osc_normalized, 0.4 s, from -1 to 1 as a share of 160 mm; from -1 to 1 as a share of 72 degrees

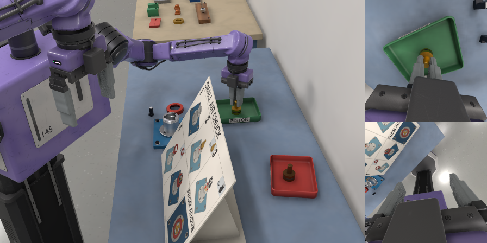R 342 -107 422, 0 0 -100, 0 -100 0, 94. L 326 559 50, 0 0 -100, -100 -3 0, 13. Base. Camera 855 -570 835, -46 68 -57, 85 53 -5

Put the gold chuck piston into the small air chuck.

[0.000, 0.000, 0.000, 0.000, 0.000, 0.000, -1.00, 0.001, -0.002, 0.134, 0.000, 0.000, 0.000, 1.00, 0.000, 0.000, 0.000]
